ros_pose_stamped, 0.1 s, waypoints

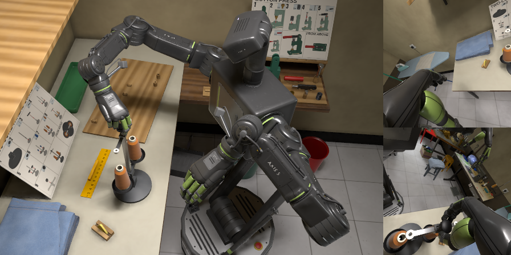R 459 -105 375, 3 0 -100, -25 97 0, 22, tips 15 28 124, 24 64 125, 6 66 125, -10 43 56, -22 41 51. L 342 258 447, 0 -1 -100, -100 0 0, 96, tips 15 12 123, 21 -106 124, 4 -106 125, -13 -107 122, -28 -104 102. Base. Camera 633 724 1311, -31 -58 -75, -89 45 2
right_pose: {position: {x: 0.4589, y: -0.1050, z: 0.3746}, orientation: {x: -0.127, y: 0.992, z: -0.001, w: 0.013}}
right_gripper: {position: 0.0225}
right_thumb: {thumb_x: 0.0148, thumb_y: 0.0276, thumb_z: 0.1240}
right_index: {index_x: 0.0236, index_y: 0.0639, index_z: 0.1251}
right_middle: {middle_x: 0.0064, middle_y: 0.0663, middle_z: 0.1250}
right_ring: {ring_x: -0.0099, ring_y: 0.0427, ring_z: 0.0558}
right_little: {little_x: -0.0217, little_y: 0.0415, little_z: 0.0509}
left_pose: {position: {x: 0.3423, y: 0.2579, z: 0.4472}, orientation: {x: 0.707, y: -0.707, z: 0.001, w: 0.005}}
left_gripper: {position: 0.0960}
left_thumb: {thumb_x: 0.0151, thumb_y: 0.0120, thumb_z: 0.1231}
left_index: {index_x: 0.0211, index_y: -0.1057, index_z: 0.1242}
left_middle: {middle_x: 0.0040, middle_y: -0.1062, middle_z: 0.1253}
left_ring: {ring_x: -0.0125, ring_y: -0.1069, ring_z: 0.1215}
left_little: {little_x: -0.0281, little_y: -0.1044, little_z: 0.1022}
base: {forward: 0.0000, left: 0.0000, turn_left: 0.000}

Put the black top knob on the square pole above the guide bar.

right_pose: {position: {x: 0.4573, y: -0.1044, z: 0.3710}, orientation: {x: -0.126, y: 0.992, z: 0.001, w: 0.017}}
right_gripper: {position: 0.0080}
right_thumb: {thumb_x: 0.0161, thumb_y: 0.0386, thumb_z: 0.1212}
right_index: {index_x: 0.0227, index_y: 0.0585, index_z: 0.1245}
right_middle: {middle_x: 0.0063, middle_y: 0.0608, middle_z: 0.1230}
right_ring: {ring_x: -0.0101, ring_y: 0.0421, ring_z: 0.0563}
right_little: {little_x: -0.0210, little_y: 0.0406, little_z: 0.0516}
left_pose: {position: {x: 0.3425, y: 0.2583, z: 0.4471}, orientation: {x: 0.707, y: -0.707, z: 0.000, w: 0.000}}
base: {forward: 0.0001, left: 0.0000, turn_left: 0.000}
